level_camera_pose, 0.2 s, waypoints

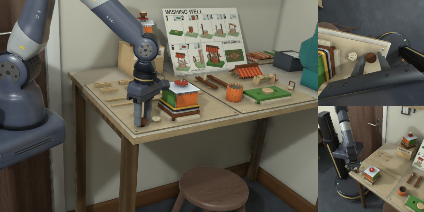R -16 483 1026, 0 100 0, -53 0 -85, 40. Base. Camera 507, 3 39 92, 100 -7 0
R496621507500600500447500415040 B500500500

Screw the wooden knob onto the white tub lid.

R496621506500600500447500415040 B501501500
